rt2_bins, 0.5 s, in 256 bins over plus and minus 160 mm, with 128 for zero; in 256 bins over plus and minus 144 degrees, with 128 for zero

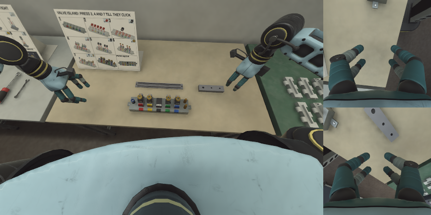R 375 -368 163, -5 -3 -100, 59 -81 0, 30, tips 19 -23 131, 19 23 131, -19 23 131, -19 -22 131. L 388 320 166, 0 -22 -98, -100 2 0, 58, tips 19 37 131, 19 -37 131, -19 -36 131, -19 37 131. Base. Camera 111 -6 572, 39 -4 -92, -9 -100 0

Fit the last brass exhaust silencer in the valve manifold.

0 128 126 127 128 128 128 187 128 128 128 128 128 128 128 128 128 128 128 128 128 128 128 128 128 128 122 128 128 128 128 128 128 128 128 128 128 128 128 128 128 128
